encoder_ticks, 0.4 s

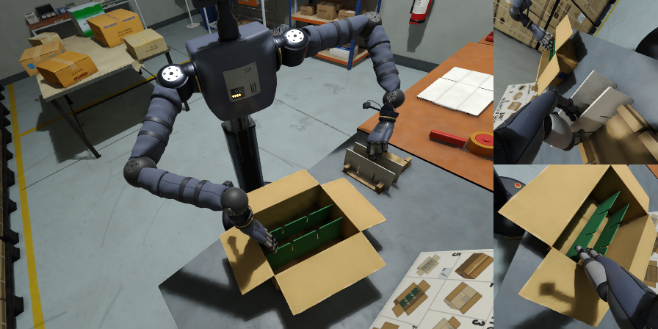R joints 65 37 -76 89 69 -80 -40, 545 -200 128, 9 -53 -84, 6 85 -53, 30, tips 56 104 75, 26 143 97, 5 153 102, -17 145 98, -40 123 85. L joints 66 93 -103 104 132 -29 -105, 391 430 99, 29 10 -95, -31 95 1, 22, tips 15 -28 125, 24 -63 126, 6 -65 125, -10 -40 66, -21 -39 60. Torso joints 801. Base. Camera 925 -214 862, -69 14 -71, 34 93 -15
2787,2472,1180,3059,2832,1140,1592,30,56,104,75,26,143,97,5,153,102,-17,145,98,-40,123,85,2796,3107,876,3234,3550,1717,858,22,15,-28,125,24,-63,126,6,-65,125,-10,-40,66,-21,-39,60,801,0,0,2048

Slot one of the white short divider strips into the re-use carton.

2787,2472,1180,3058,2832,1139,1592,30,55,104,75,26,143,97,5,153,101,-17,145,98,-40,123,85,2792,3101,872,3229,3558,1724,848,5,15,-36,125,24,-52,125,6,-57,125,-10,-40,66,-21,-39,60,801,0,0,2048
